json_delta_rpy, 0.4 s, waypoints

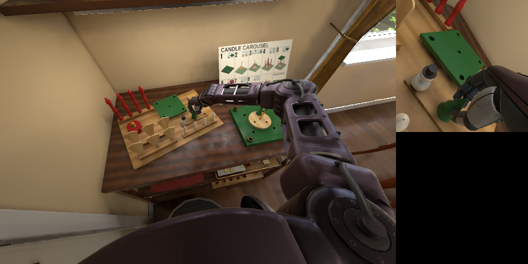R 583 -100 67, 1 0 -100, 83 55 0, 11, tips 12 29 104, 20 54 105, 6 51 105, -8 34 53, -17 33 48. Base. Camera 120 -17 604, 53 -12 -84, -22 -98 0

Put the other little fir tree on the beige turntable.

{"arm": {"position": {"x": 0.5, "y": 0.0, "z": 17.5}, "rotation": {"roll": -0.3, "pitch": 0.5, "yaw": 0.1}, "grip": 0.00, "thumb": {"thumb_x": 1.3, "thumb_y": 2.7, "thumb_z": 0.1}, "index": {"index_x": -1.0, "index_y": -3.1, "index_z": 0.0}, "middle": {"middle_x": -0.1, "middle_y": -2.4, "middle_z": 0.4}, "ring": {"ring_x": 0.0, "ring_y": 1.0, "ring_z": -2.0}, "little": {"little_x": 0.3, "little_y": 0.0, "little_z": -0.4}}}
